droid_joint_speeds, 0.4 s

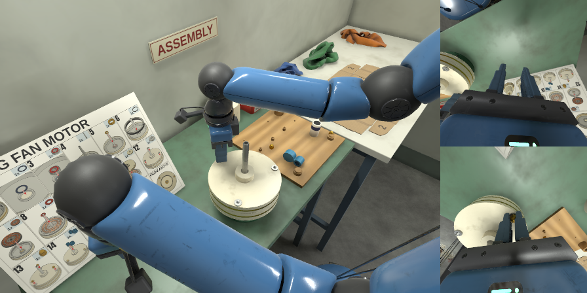R joints -31 29 66 -1 -96 158, 534 49 121, 0 -1 -100, 79 -61 1, 12. L joints 23 3 112 7 -111 -50, 440 339 176, 13 -7 -99, 50 87 0, 34. Torso joints 788. Base. Camera 198 373 618, 51 -49 -71, -72 -70 -3

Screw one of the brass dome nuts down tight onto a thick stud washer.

[0.00, 0.00, -0.01, 0.00, 0.00, -0.01, 0.71, 0.00, 0.00, 0.00, 0.00, 0.00, 0.00, 0.64, 0.000, 0.000, 0.000, 0.000]
